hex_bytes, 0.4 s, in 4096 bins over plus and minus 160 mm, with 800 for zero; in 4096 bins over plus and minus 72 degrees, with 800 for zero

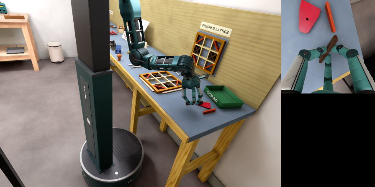R 337 469 679, 36 91 -20, -38 -5 -92, 14, tips 0 -12 153, 14 8 154, -15 8 154. Base. Camera 1393, 5 55 83, 100 -10 0

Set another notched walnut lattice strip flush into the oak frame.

72B6CE72279D93B426FF9800800800800800800800800800800800800
